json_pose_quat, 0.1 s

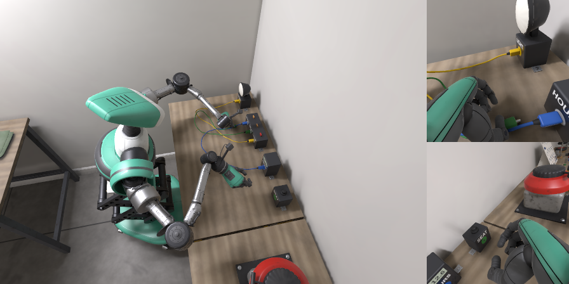R 569 -250 173, 69 19 -70, 26 -97 0, 7, tips 18 31 106, 18 63 108, 6 44 74, -10 40 66, -22 39 60. L 613 207 20, 43 7 -90, 16 -99 0, 11, tips 17 -28 106, 17 -66 108, 6 -44 75, -10 -40 66, -22 -39 60. Base. Camera 312 -731 1185, 11 57 -81, 98 -20 0
{"right": {"position": [0.569, -0.250, 0.173], "rotation": [0.052, -0.915, -0.119, -0.382], "gripper": 0.007, "thumb": [0.018, 0.031, 0.106], "index": [0.018, 0.063, 0.108], "middle": [0.006, 0.044, 0.074], "ring": [-0.010, 0.040, 0.066], "little": [-0.022, 0.039, 0.060]}, "left": {"position": [0.613, 0.207, 0.020], "rotation": [0.018, -0.971, -0.078, -0.224], "gripper": 0.011, "thumb": [0.017, -0.028, 0.106], "index": [0.017, -0.066, 0.108], "middle": [0.006, -0.044, 0.075], "ring": [-0.010, -0.040, 0.066], "little": [-0.022, -0.039, 0.060]}, "base": [0.000, 0.000, 0.000]}

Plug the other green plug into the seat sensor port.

{"right": {"thumb": [0.018, 0.031, 0.107], "little": [-0.021, 0.038, 0.059]}, "left": {"position": [0.618, 0.194, 0.015], "rotation": [0.022, -0.970, -0.092, -0.224], "gripper": 0.012, "index": [0.017, -0.065, 0.108], "ring": [-0.010, -0.041, 0.066], "little": [-0.021, -0.039, 0.059]}}
